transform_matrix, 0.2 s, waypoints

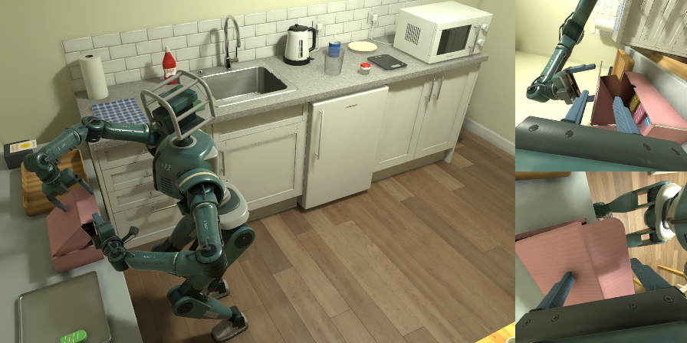R 450 20 996, -40 1 -92, -92 2 40, 101. L 405 157 982, 17 -99 1, 4 -1 -100, 44. Base. Camera 390 1397 2000, -35 -73 -59, -90 44 0
right matrix: -0.023 -0.918 -0.397 0.450 -1.000 0.021 0.010 0.020 -0.001 0.397 -0.918 0.996; gripper: 0.101
left matrix: -0.984 0.038 0.172 0.405 -0.172 -0.008 -0.985 0.157 -0.036 -0.999 0.015 0.982; gripper: 0.044
base: 0.000 0.000 0.000

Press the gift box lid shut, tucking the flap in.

right matrix: -0.023 -0.917 -0.398 0.449 -1.000 0.021 0.010 0.020 0.000 0.398 -0.917 0.997
left matrix: -0.984 0.047 0.169 0.404 -0.170 -0.009 -0.985 0.166 -0.045 -0.999 0.017 0.982
base: 0.001 0.000 0.000
